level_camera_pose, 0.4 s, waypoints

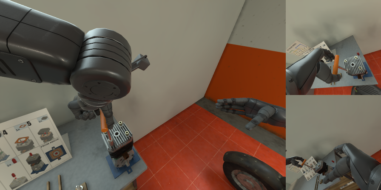R 302 268 252, -97 17 -14, -14 6 99, 96, tips 15 -12 123, 21 106 124, 4 106 125, -13 107 122, -28 104 102. L -122 253 213, 0 100 0, 78 0 -62, 56, tips 16 -11 125, 23 -83 126, 6 -82 125, -10 -41 66, -21 -39 60. Base. Camera 638, 0 61 80, 100 0 0
R576567313403517486486506599096t500500500i500500500m500500500r500500500l500500500 L469563303500600500578500438056t500500500i500500500m500500500r500500500l500500500 B500500500

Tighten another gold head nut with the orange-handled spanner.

L470563304500600500575500434056t499500500r500500501
